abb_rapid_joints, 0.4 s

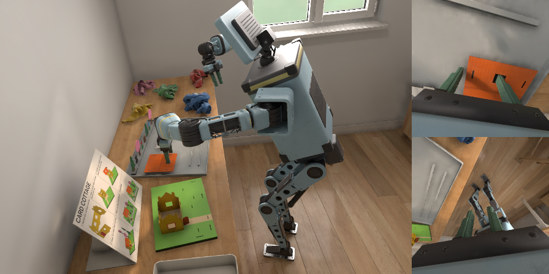R joints 131 49 -95 104 -57 97 -96, 423 -216 242, -33 16 -93, -45 -89 0, 30. L joints 112 34 -104 77 -90 74 58, 586 230 25, 0 0 -100, -24 97 0, 75. Torso joints 415. Base. Camera -99 1396 1036, 30 -77 -57, -95 -30 -10
T_ROB_R: MoveAbsJ [131.3,49.3,-95.4,104.4,-56.8,96.7,-96.0], vmax, fine, tool0;
T_ROB_R: g_MoveTo 30.4;
T_ROB_L: MoveAbsJ [111.8,33.6,-104.1,77.2,-89.7,73.5,57.7], vmax, fine, tool0;
T_ROB_L: g_MoveTo 74.5;
Set_torso [415.5];
Set_base [0.0,0.0,0.0];

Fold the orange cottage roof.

T_ROB_R: MoveAbsJ [131.3,49.2,-95.4,104.4,-56.8,96.7,-96.0], vmax, fine, tool0;
T_ROB_L: MoveAbsJ [110.9,33.4,-104.2,76.7,-90.2,72.6,57.6], vmax, fine, tool0;
T_ROB_L: g_MoveTo 34.4;
Set_base [-0.1,0.1,0.0];
